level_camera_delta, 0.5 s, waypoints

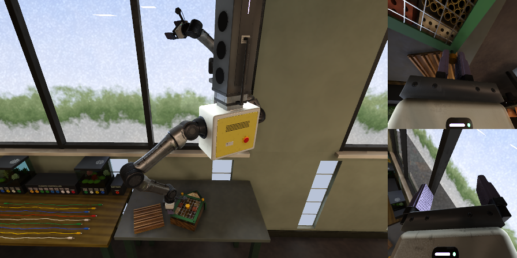R -130 -22 1303, -78 1 62, 50 -59 63, 94. L -157 1066 912, 0 100 0, -3 0 -100, 17. Base. Camera 1189, 0 44 90, 100 0 0

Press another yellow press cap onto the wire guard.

R500500500 L499510500500500500483
